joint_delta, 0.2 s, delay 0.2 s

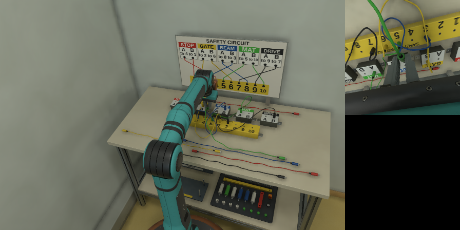R joints -4 -5 104 0 69 3, 652 40 172, 20 2 -98, -1 100 2, 12. Base. Camera -440 -353 1150, 66 38 -66, 39 -91 -14

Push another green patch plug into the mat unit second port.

R570603384522665800488 B500500500
